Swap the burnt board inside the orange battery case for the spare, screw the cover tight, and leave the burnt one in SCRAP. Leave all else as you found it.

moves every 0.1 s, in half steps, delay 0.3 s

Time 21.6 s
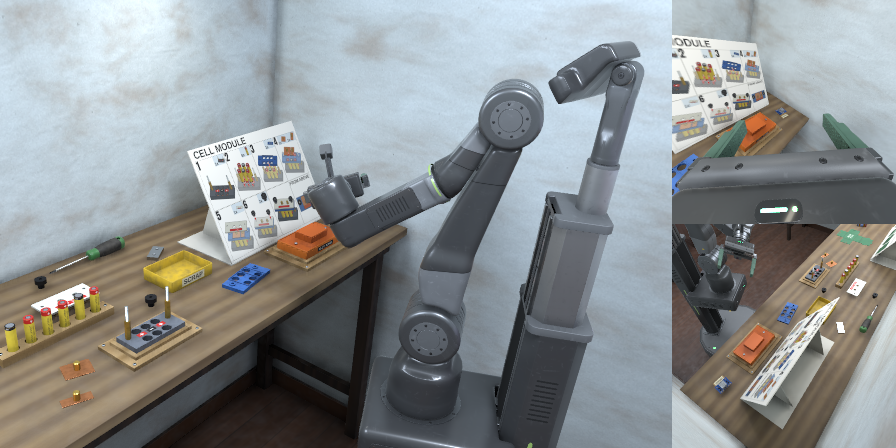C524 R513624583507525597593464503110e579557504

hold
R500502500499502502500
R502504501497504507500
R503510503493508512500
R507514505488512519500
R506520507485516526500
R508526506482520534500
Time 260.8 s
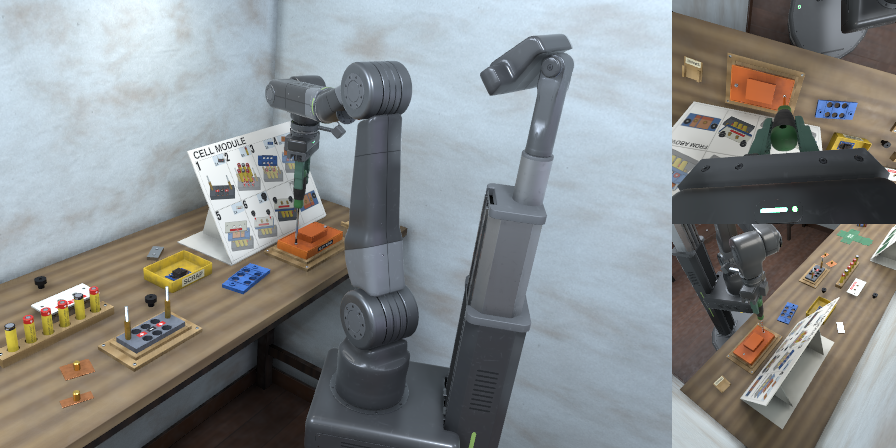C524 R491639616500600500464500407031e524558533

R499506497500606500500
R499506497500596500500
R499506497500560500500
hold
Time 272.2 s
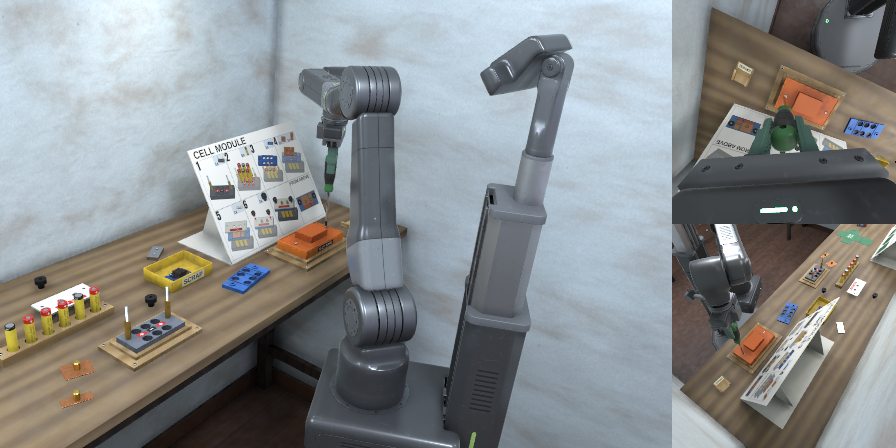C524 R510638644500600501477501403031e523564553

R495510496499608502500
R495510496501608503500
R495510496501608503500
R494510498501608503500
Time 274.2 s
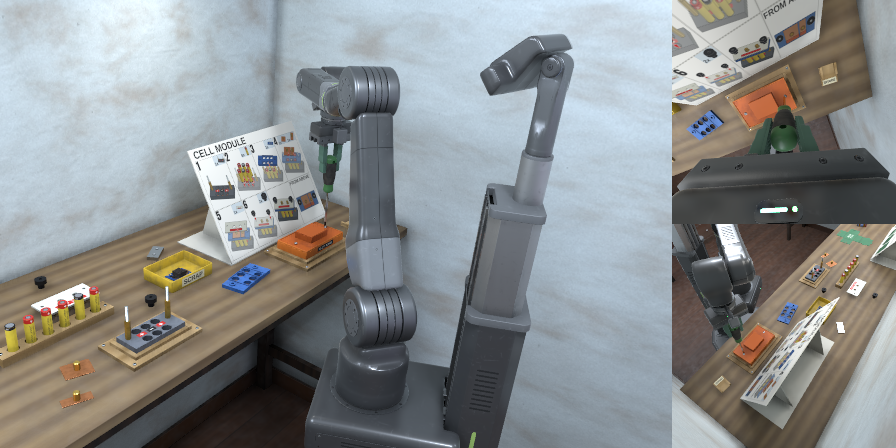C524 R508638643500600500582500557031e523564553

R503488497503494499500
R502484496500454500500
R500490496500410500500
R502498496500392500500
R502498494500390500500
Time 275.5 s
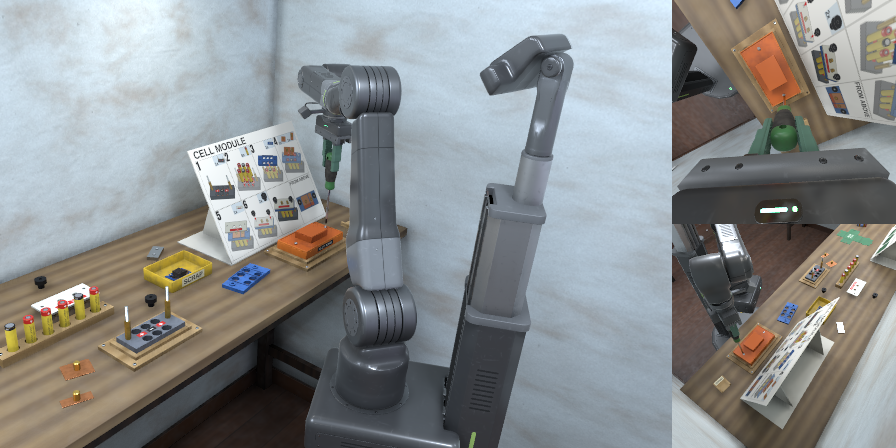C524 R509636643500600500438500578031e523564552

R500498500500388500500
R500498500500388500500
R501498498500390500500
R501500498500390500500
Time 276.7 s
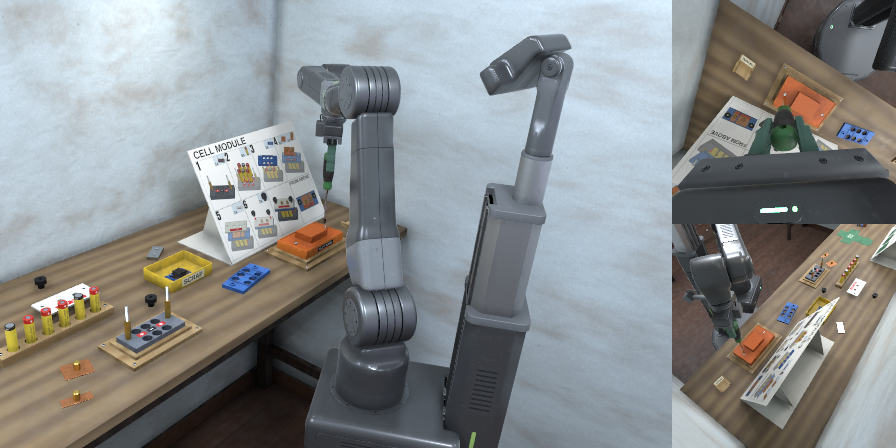C524 R509636644500600501499501400031e523564553

R502514496500544500500
R501510498500590500500
R501510498498610499500
R501510498498612499500
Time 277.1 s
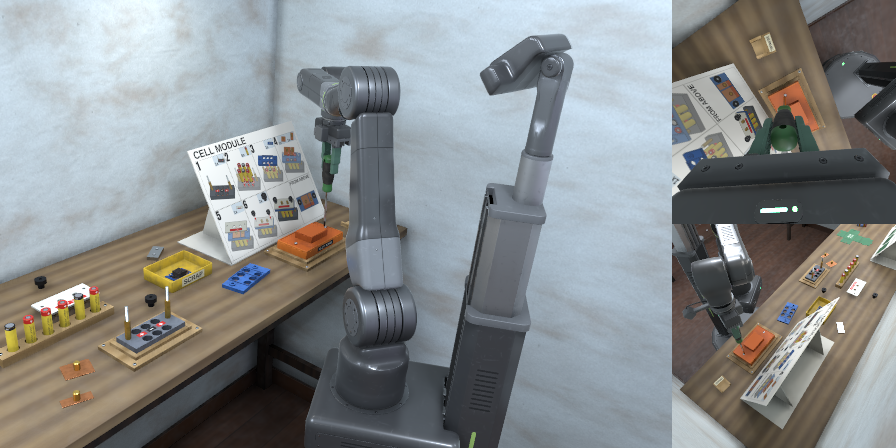C524 R509638644500600500554500416031e523564553

R502510496499612502500
R500510496499614502500
R499510497499614502500
R497510497499614502500
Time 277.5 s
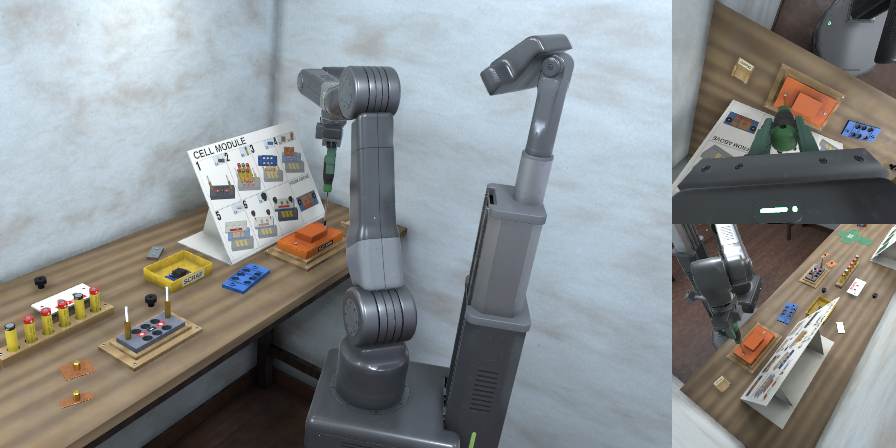C524 R509638644500600501482501402031e523564553

R497510497499614502500
R497510497499614502500
R497510497501614503500
R497510497501614503500
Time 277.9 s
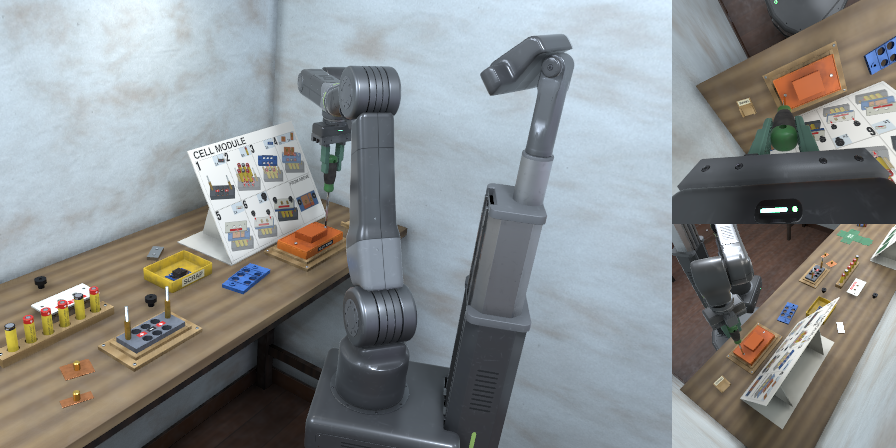C524 R510638643501600501414501449031e523564553

R496510498501614503500
R496510498501614503500
R496510498501612503500
R496510500503612503500
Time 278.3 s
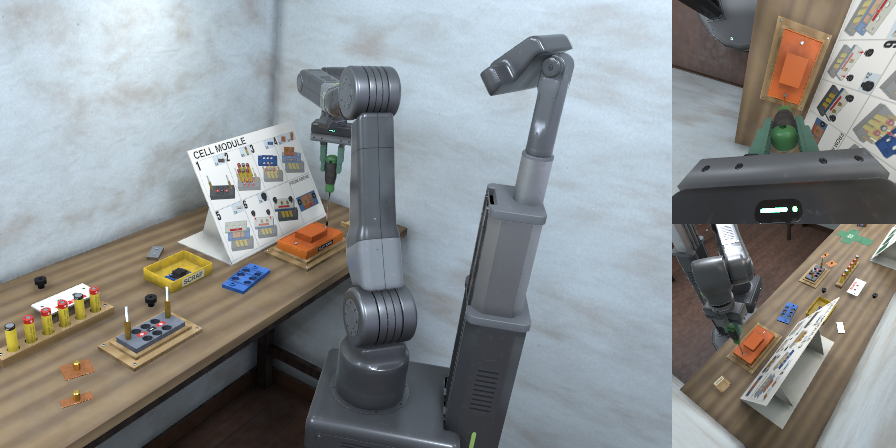C524 R510638643501600500405501532031e523564553

R496510500503614503500
R496510500503614503500
R497510501504614502500
R497510503502614501500
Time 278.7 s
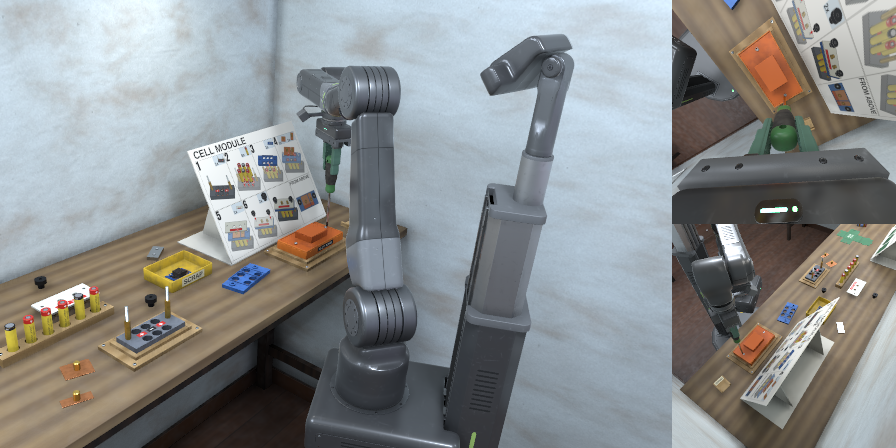C524 R509638643501600500461501592031e523564553

R497510503502614501500
R499510502504606502500
R499510502504566502500
R499510502503524499500
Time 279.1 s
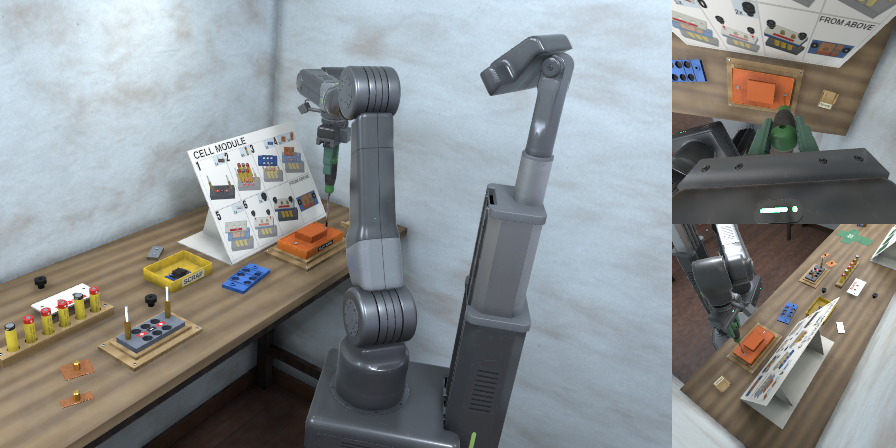C524 R509638643500600499545501589031e523564553

R497510501503506499500
hold
R500508500
R500498500
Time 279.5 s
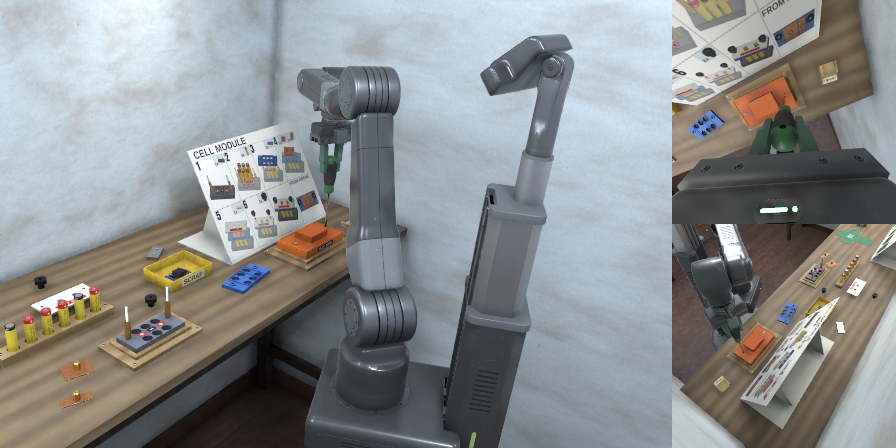C524 R509638643500600499582501557031e523564553

R499488497502494501500
R500486496502454501500
R502490496501410498500
R503496497501392498500
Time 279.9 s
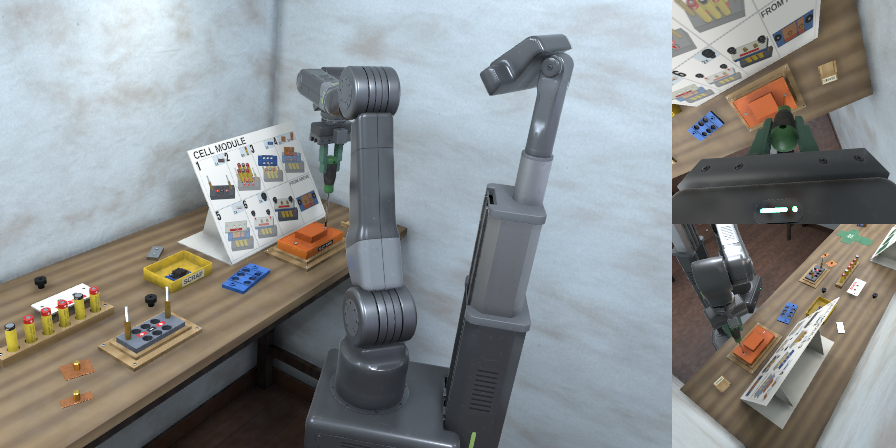C524 R508638643500600500582500557031e523564553

R503498497500390500500
R503498497500390500500
R503498499500388500500
R503498499500388500500
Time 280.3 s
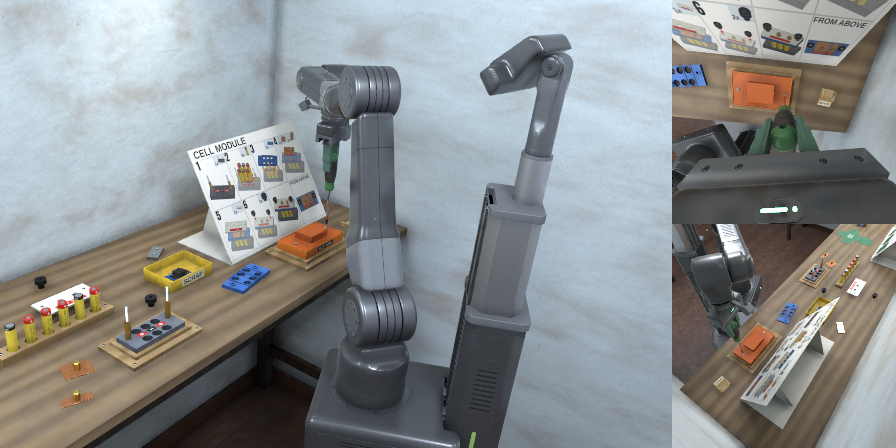C524 R509636643500600500539499592031e523564552

R503500499500390500500
R500500500500390500500
R500498500500388500500
R500498500501388498500
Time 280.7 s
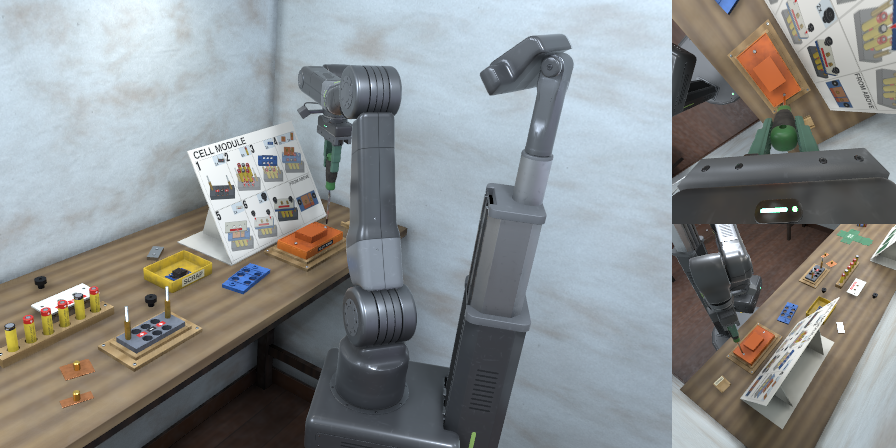C524 R509636643500600500447500585031e523563552

R500498500501388498500
R500498500500388500500
R500498500500390500500
R500500500500390500500
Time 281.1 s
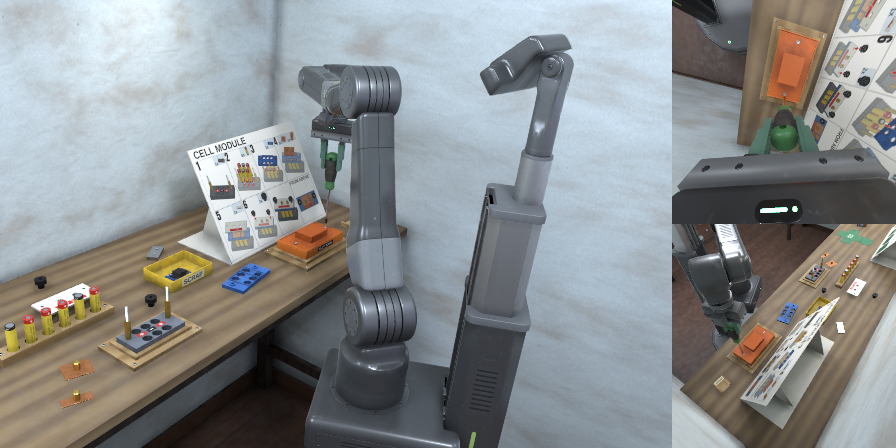C524 R509636643500600500401500515031e523564552

R498500499501388498500
R498498499501388498500
R496498498500388500500
R498498499500388500500
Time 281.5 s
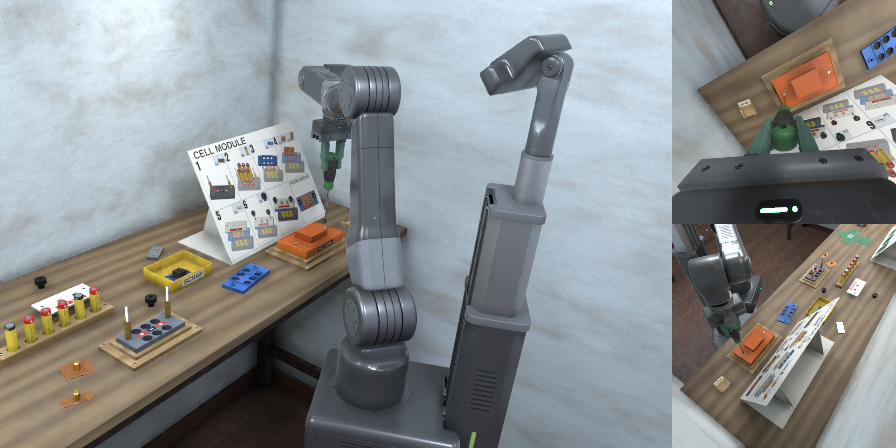C524 R509636644500600500424500436031e523564553

R499498497500390500500
R497498497500390500500
R497500497500396500500
R499508497502436501500
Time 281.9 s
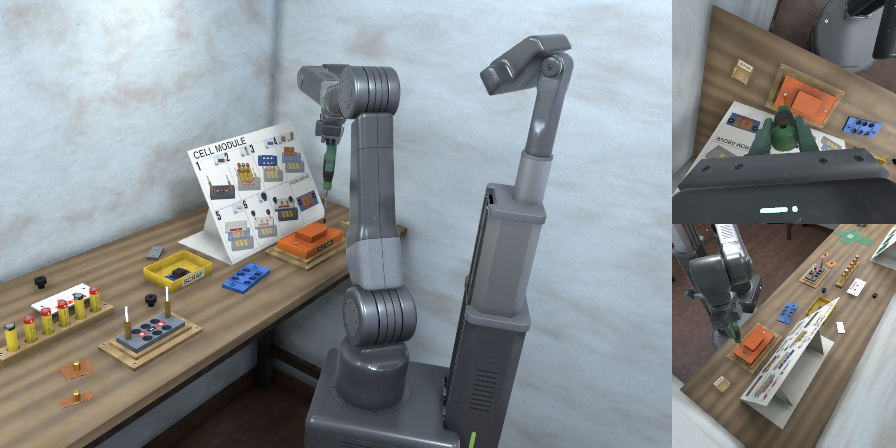C524 R509636644500600500499500400031e523564553

R501514498502486501500
R503510499500544500500
R503504499500590500500
R503504499500608500500
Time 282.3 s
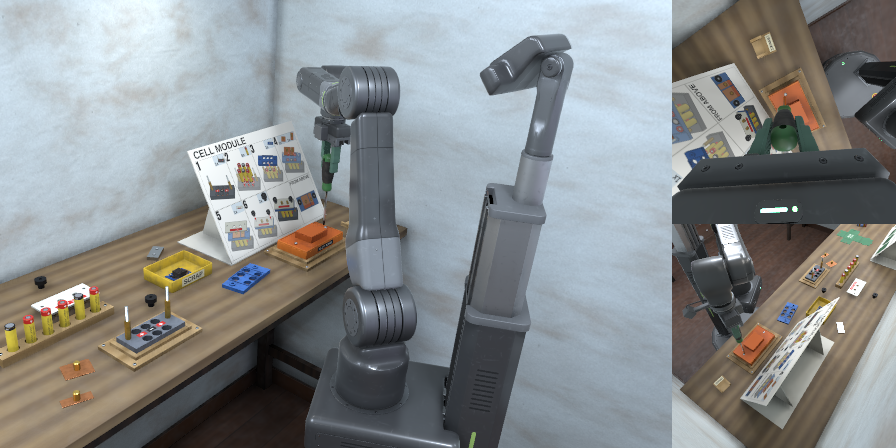C524 R508638644500600500555501417031e523564553

R501504498500612500500
R502504496499614502500
R502504496499614502500
R502504496499614502500
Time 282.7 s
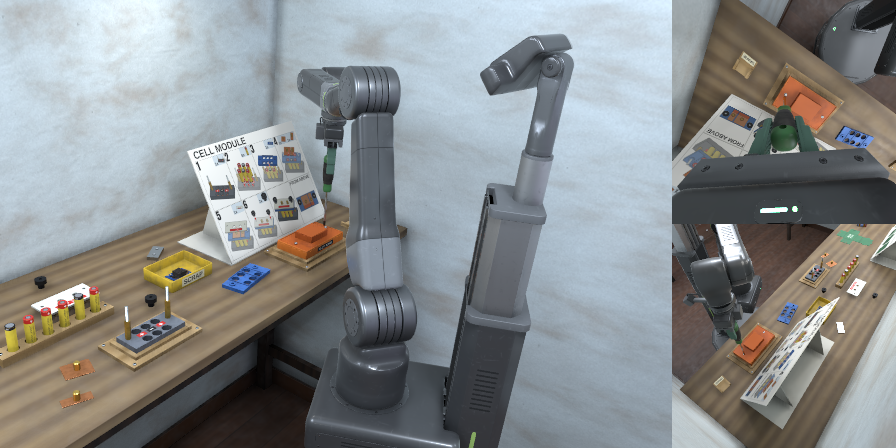C524 R509638644500600501493501400031e523564553

R502504496499614502500
R500504496499612502500
R499504497499612502500
R500504496499614502500
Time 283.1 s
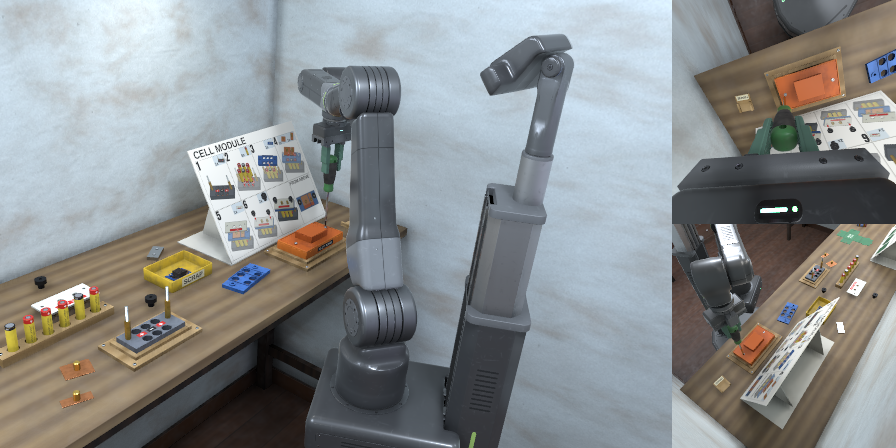C524 R510638644500600501420501440031e523564553

R500504496499614502500
R499502493499612502500
R499500493497612501500
R499498493497612501500
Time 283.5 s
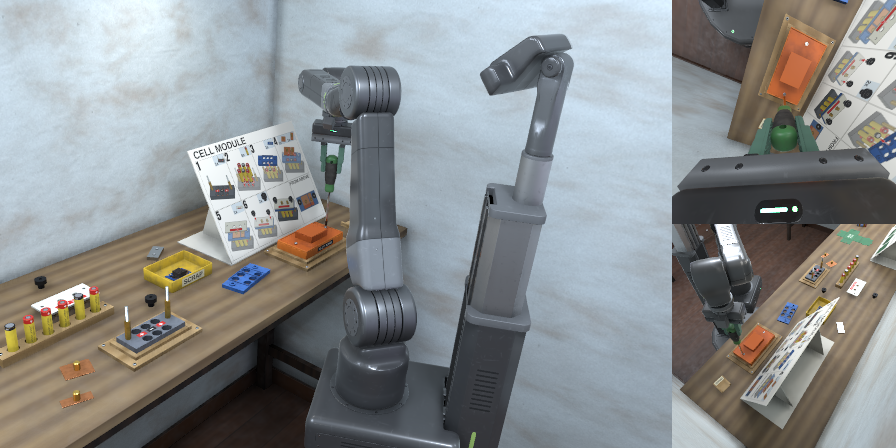C524 R510638644500600501402500522031e523564553

R498498495497612501500
R498498495497612503500
R498498495497610503500
R496498494497610503500
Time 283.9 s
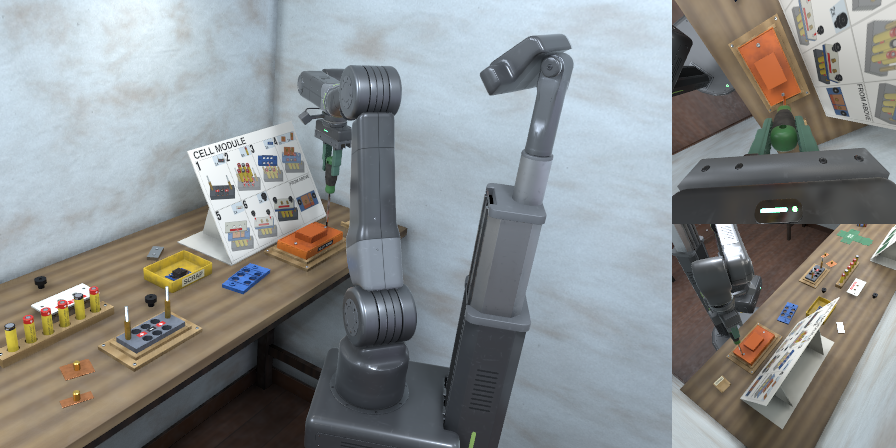C524 R509639643500600502453498588031e523563552

R495498496497612503500
R494498498497612503500
R494498498498604504500
R496500498498564504500
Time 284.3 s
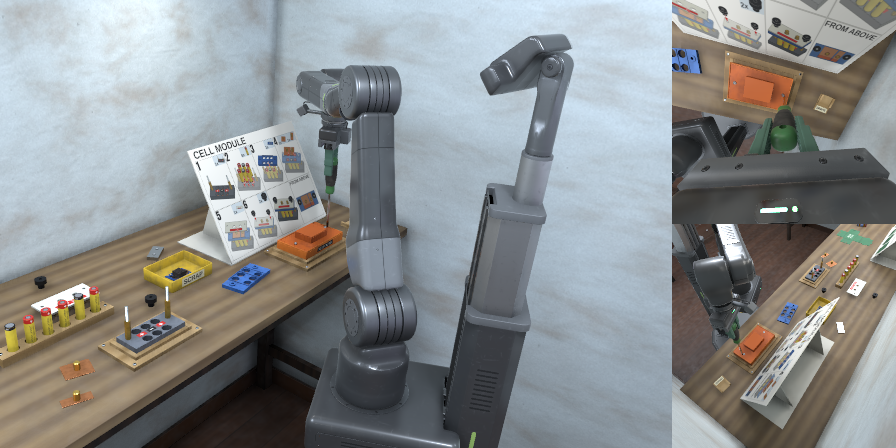C524 R509639643501600502536498593031e523563552

hold
hold
R497498497500500504500
hold
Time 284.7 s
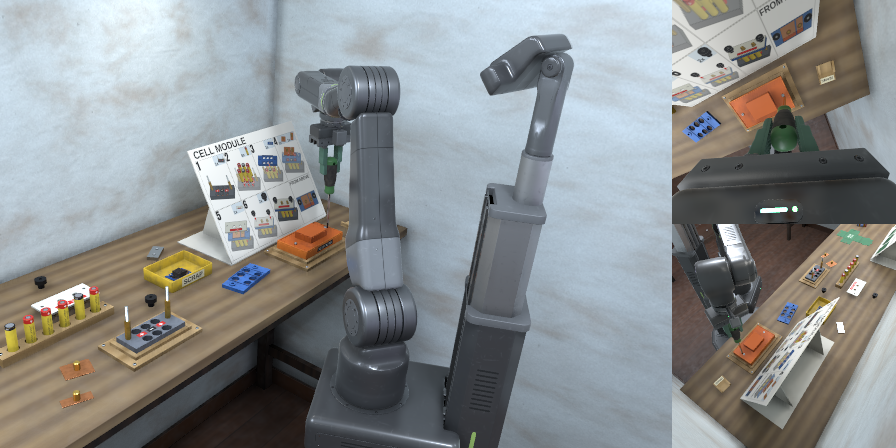C524 R509639643502600501583498556031e522564552

hold
R500492500
R504486502498490506500
R504488502498452504500
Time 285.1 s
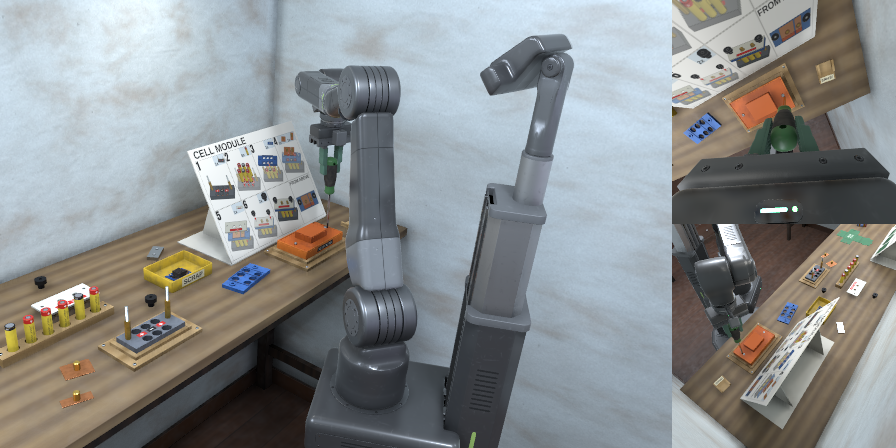C524 R509639643502600501583498556031e523564552

R502494501500410500500
R498498499500392500500
R498498499500390500500
R500498500500388500500
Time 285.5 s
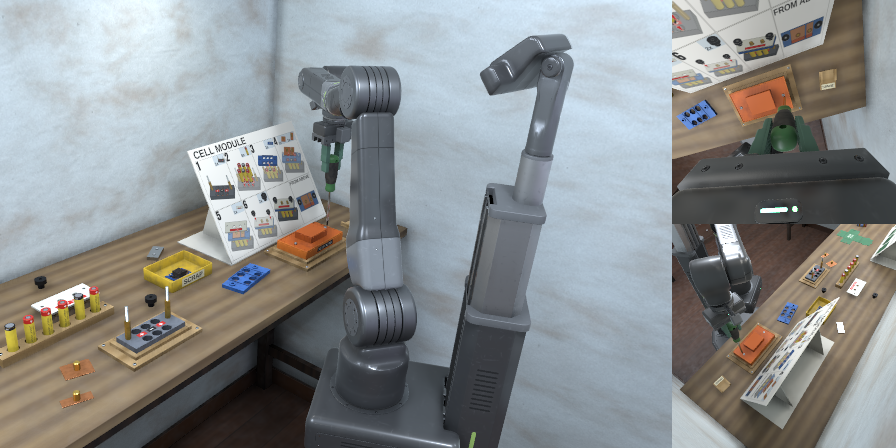C524 R509637643500600500566500575031e523564553

R498498499500388500500
R498500499500388500500
R499498497500388500500
R499498497500390500500
